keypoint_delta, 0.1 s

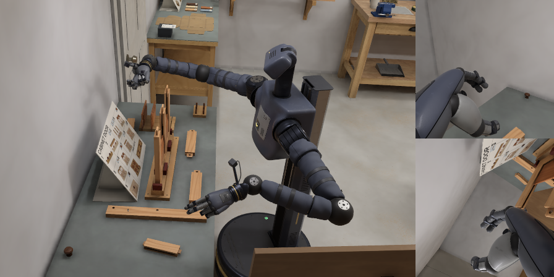R -293 796 1637, -18 -63 -76, -2 77 -63, 56, tips 15 11 124, 24 82 125, 7 82 125, -10 40 66, -22 39 60. L 2 1027 1069, -77 63 9, 46 45 77, 65, tips 15 -7 124, 23 -86 125, 6 -86 125, -10 -40 66, -21 -39 59. Base. Camera 1268, 3 56 82, 100 -5 0

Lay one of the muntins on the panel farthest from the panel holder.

R500502509479496515482490508t500500500i500499501r500500500l500500500 L500500500502502504498498497t500500500i500499500m500499500l500500500 B500500500
